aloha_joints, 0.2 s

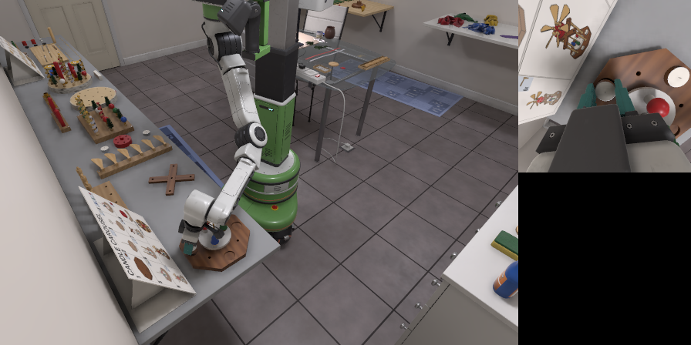R joints -61 46 64 58 -55 -81 78, 844 210 814, 11 -23 -97, -91 -42 -1, 36. Torso joints 516. Base. Camera 1267 751 1718, -64 -39 -66, -53 85 1
[-1.057, 0.806, 1.109, 1.007, -0.952, -1.412, 1.363, 0.39, 0.516, 0.000, 0.000, 0.000]

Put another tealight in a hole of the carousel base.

[-1.053, 0.804, 1.112, 1.002, -0.945, -1.406, 1.362, 0.28, 0.516, 0.000, 0.000, 0.000]
